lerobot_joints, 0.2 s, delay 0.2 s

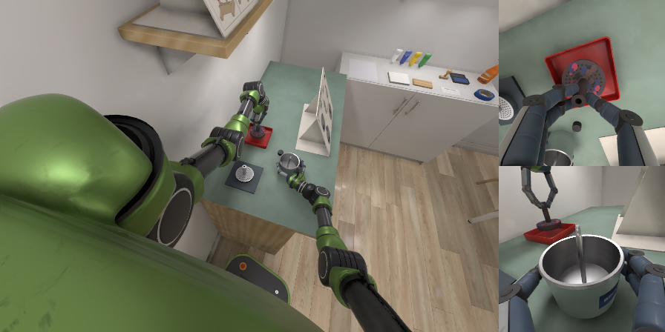R joints -22 25 40 95 -59 -17, 645 161 48, 73 65 -20, 67 -74 0, 96, tips 0 -57 145, 12 56 146, -12 57 146. L joints 18 48 43 17 -60 149, 747 416 118, -9 1 -100, 99 -14 -9, 8, tips 0 12 144, 12 -13 146, -12 -13 146. Torso joints 718. Base. Camera 91 40 850, 45 30 -84, 55 -83 0
{"right_j1.pos": -22.2, "right_j2.pos": 24.6, "right_j3.pos": 39.9, "right_j4.pos": 95.0, "right_j5.pos": -59.5, "right_j6.pos": -17.1, "right_grip.pos": 76, "right_thumb_x.pos": 0.0, "right_thumb_y.pos": -56.9, "right_thumb_z.pos": 145.0, "right_index_x.pos": 11.5, "right_index_y.pos": 56.4, "right_index_z.pos": 146.3, "right_middle_x.pos": -11.5, "right_middle_y.pos": 56.8, "right_middle_z.pos": 146.3, "left_j1.pos": 18.1, "left_j2.pos": 48.3, "left_j3.pos": 42.9, "left_j4.pos": 16.9, "left_j5.pos": -60.3, "left_j6.pos": 149.3, "left_grip.pos": 6, "left_thumb_x.pos": 0.0, "left_thumb_y.pos": 12.2, "left_thumb_z.pos": 144.0, "left_index_x.pos": 11.5, "left_index_y.pos": -12.9, "left_index_z.pos": 145.7, "left_middle_x.pos": -11.5, "left_middle_y.pos": -12.8, "left_middle_z.pos": 145.8, "t1.pos": 718.0, "forward.pos": 0.0, "left.pos": 0.0, "turn_left.pos": 0.0}

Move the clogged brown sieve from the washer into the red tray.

{"right_j1.pos": -22.2, "right_j2.pos": 25.0, "right_j3.pos": 38.6, "right_j4.pos": 95.0, "right_j5.pos": -59.3, "right_j6.pos": -17.5, "right_grip.pos": 65, "right_thumb_x.pos": 0.0, "right_thumb_y.pos": -29.0, "right_thumb_z.pos": 145.0, "right_index_x.pos": 11.5, "right_index_y.pos": 36.3, "right_index_z.pos": 146.5, "right_middle_x.pos": -11.5, "right_middle_y.pos": 35.1, "right_middle_z.pos": 146.8, "left_j1.pos": 17.9, "left_j2.pos": 50.1, "left_j3.pos": 34.1, "left_j4.pos": 18.2, "left_j5.pos": -53.7, "left_j6.pos": 147.0, "left_grip.pos": 0, "left_thumb_x.pos": 0.0, "left_thumb_y.pos": 0.0, "left_thumb_z.pos": 138.8, "left_index_x.pos": 11.5, "left_index_y.pos": -0.9, "left_index_z.pos": 140.8, "left_middle_x.pos": -11.5, "left_middle_y.pos": -1.8, "left_middle_z.pos": 140.8, "t1.pos": 717.6, "forward.pos": 0.0, "left.pos": 0.1, "turn_left.pos": 0.0}
